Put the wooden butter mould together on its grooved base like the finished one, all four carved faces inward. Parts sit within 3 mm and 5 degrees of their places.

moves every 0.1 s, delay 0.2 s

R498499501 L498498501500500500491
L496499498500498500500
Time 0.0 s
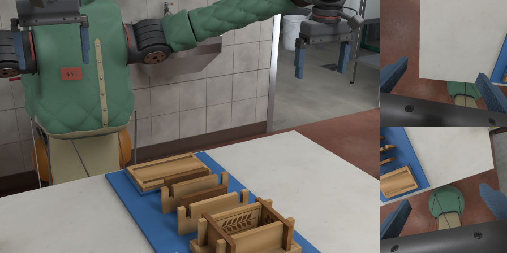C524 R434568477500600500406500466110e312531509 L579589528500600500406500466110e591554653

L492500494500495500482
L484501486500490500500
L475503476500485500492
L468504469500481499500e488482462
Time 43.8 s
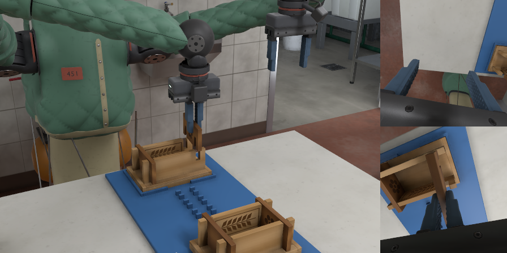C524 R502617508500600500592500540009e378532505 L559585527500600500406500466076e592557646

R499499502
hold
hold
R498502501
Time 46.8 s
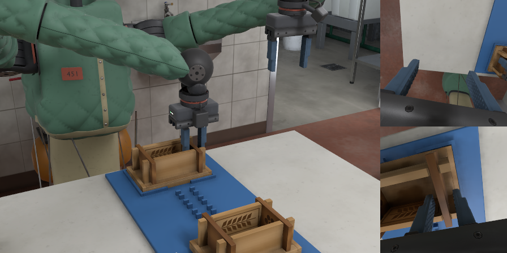C524 R502634510500600500590500544030e381539502 L559585527500600500406500466076e592557646

R499467500
R499458500500501500540
R498453501500501500540
R499456501500500500535
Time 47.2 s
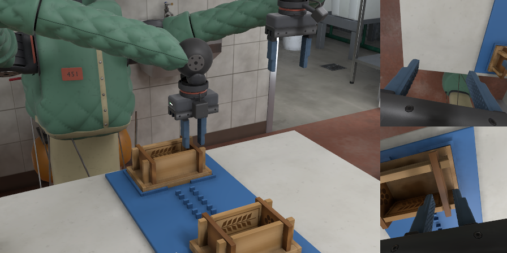C524 R502626510500600500590499545033e379535504 L559585527500600500406500466076e592557646

R499462501
R499472501
R498481500
R498489500
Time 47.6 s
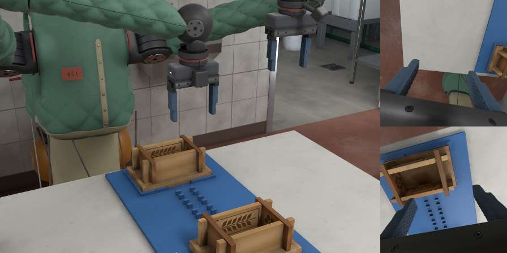C524 R502608510500600500590500544090e377529507 L559585527500600500406500466076e592557646

hold
R499498501
hold
hold
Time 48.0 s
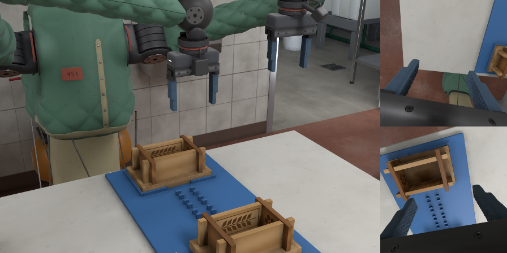C524 R502602510500600500590500544090e376527508 L559585527500600500406500466076e592557646

hold
hold
hold
hold
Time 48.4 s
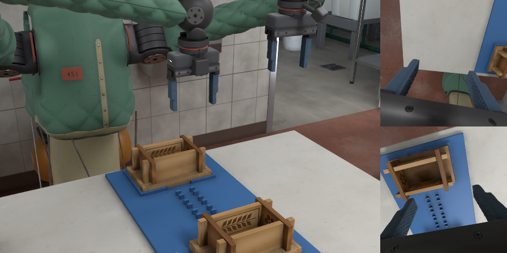C524 R502602510500600500590500544090e376527508 L559585527500600500406500466076e592557646

hold
hold
hold
hold
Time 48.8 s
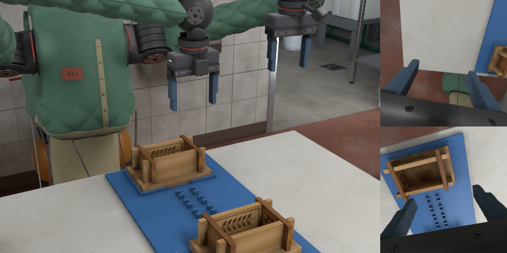C524 R502603510500600500590500544090e376527508 L559585527500600500406500466076e592557646

done
